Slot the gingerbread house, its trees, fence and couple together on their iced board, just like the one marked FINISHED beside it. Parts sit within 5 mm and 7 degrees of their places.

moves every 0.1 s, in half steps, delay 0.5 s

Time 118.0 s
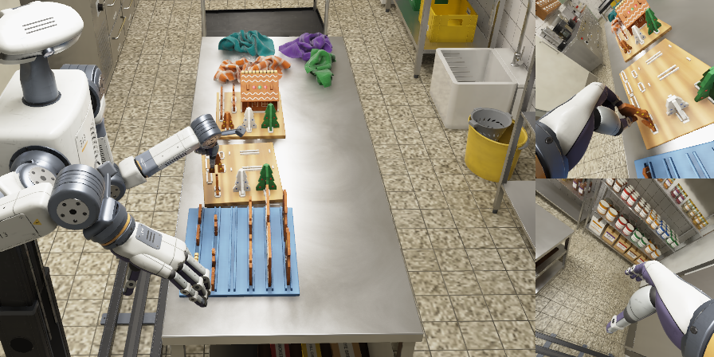C536 R461687434500600500600500501096t515488623i521606624m504606625r487607622l472604602e361668427 L459799681501600505514505401000t515461624i516443625m507455563r490457556l479461552e387779628

hold
hold
L500512500
L501526498e489498513
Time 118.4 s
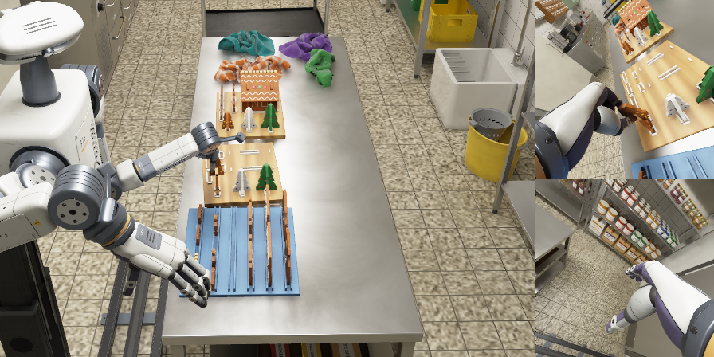C536 R461687434500600500600500501096t515488623i521606624m504606625r487607622l472604602e361668427 L459801681501600508515508401000t515461624i516443625m507455563r490457556l479461552e386779627

L501530498e484496519
L500526500e486496520
L500520500e489498517
L500514500e491498518
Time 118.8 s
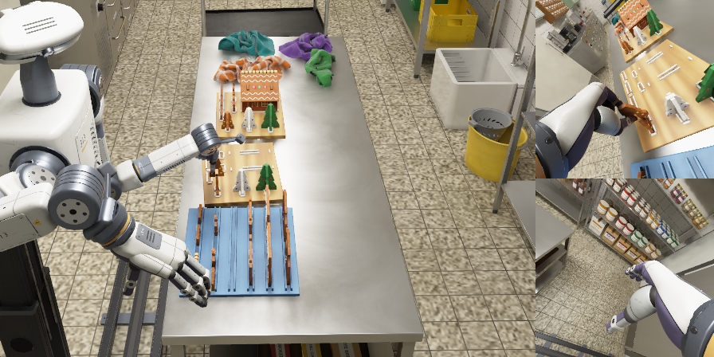C536 R461687434500600500600500501096t515488623i521606624m504606625r487607622l472604602e361668427 L459802681501600508515508401000t515461624i516443625m507455563r490457556l479461552e385779627

L499506502
L500504500
hold
hold
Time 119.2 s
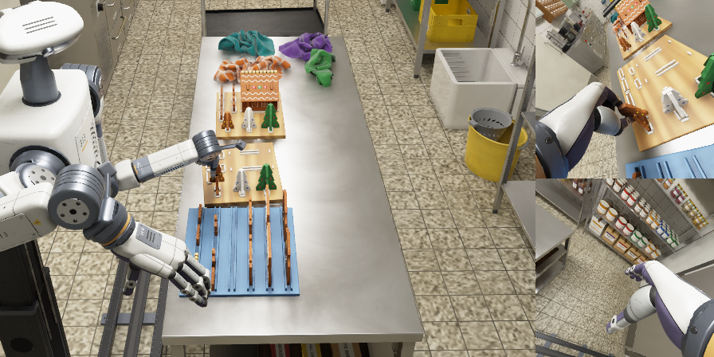C536 R461687434500600500600500501096t515488623i521606624m504606625r487607622l472604602e361668427 L459809681501600508515508401000t515461624i516443625m507455563r490457556l479461552e382779631

L500504500e497498507
L500510500e496496516
L500512500500498500500e495496519
L499510502e495496517
L500506500
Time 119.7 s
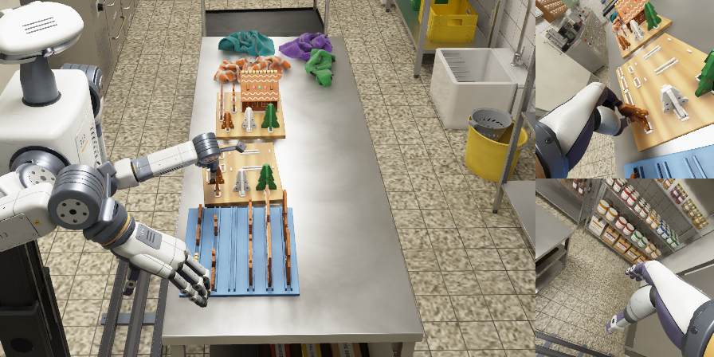C536 R461687434500600500600500501096t515488623i521606624m504606625r487607622l472604602e361668427 L459809681501600508515508401000t515461624i516443625m507455563r490457556l479461552e382778632

L500502500
hold
hold
L500502500
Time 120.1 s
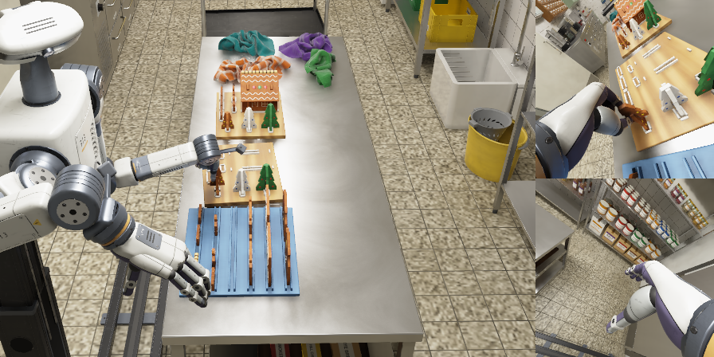C536 R461687434500600500600500501096t515488623i521606624m504606625r487607622l472604602e361668427 L459811681501600508515508402000t515461624i516443625m507455563r490457556l479461552e381778635

L500504500
hold
hold
hold
L500512500
